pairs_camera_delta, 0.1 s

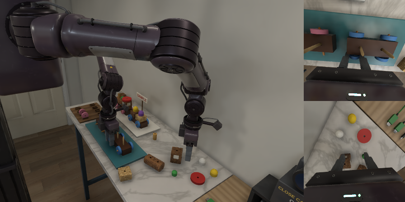R 143 201 791, -4 90 43, -21 41 -89, 57. L -192 182 924, -4 90 43, 57 38 -73, 30. Base. Camera 604, 4 -90 -43

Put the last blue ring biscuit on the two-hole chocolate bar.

R: position x=+0 y=+0 z=+0 | L: position x=+0 y=+0 z=+0 rotation rx=+0.0 ry=+0.0 rz=-0.1 grip=+20 | base forward=+0 left=+0 turn_left=+0.0
